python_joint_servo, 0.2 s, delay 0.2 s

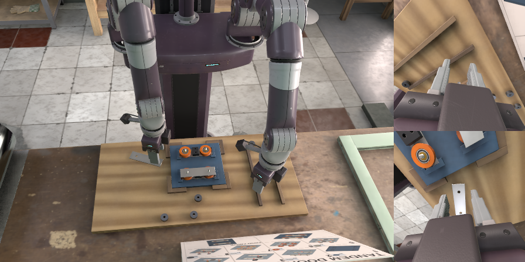R joints -11 25 40 101 2 13 -65, 378 -125 76, 0 1 -100, 96 -27 0, 44. L joints -1 46 23 77 0 34 45, 516 181 87, 0 0 -100, 69 -72 0, 36. Torso joints 776. Base. Camera 938 -75 899, -61 8 -79, 10 100 3
right.servo_j([-0.194, 0.442, 0.706, 1.764, 0.035, 0.226, -1.137])
right.gripper.move(0.044)
left.servo_j([-0.019, 0.797, 0.400, 1.350, -0.004, 0.594, 0.784])
left.gripper.move(0.036)
torso.move(0.776)
base.move(0.000, 0.000, 0.000)

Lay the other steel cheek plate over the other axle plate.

right.servo_j([-0.082, 0.470, 0.769, 1.791, 0.010, 0.111, -1.117])
left.servo_j([-0.018, 0.795, 0.401, 1.351, -0.004, 0.593, 0.784])
